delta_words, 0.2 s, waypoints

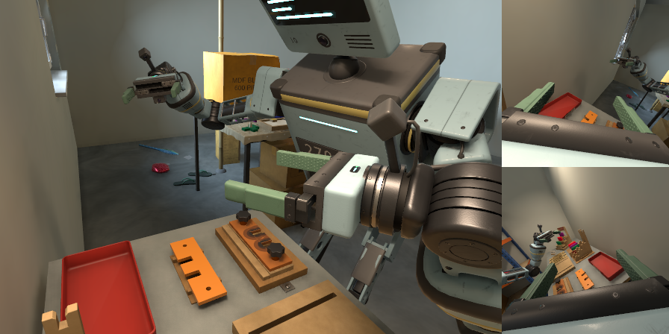R -249 131 760, 10 12 -99, -98 15 -8, 110. L 22 146 332, -85 7 53, 53 -1 85, 110. Base. Camera 453, 1 38 92, 100 -4 0

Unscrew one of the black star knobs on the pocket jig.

R right 33 down 36 near 39 tipaway 7 ccw 5 tipright 21 L near 1 tipaway 0 B500500500
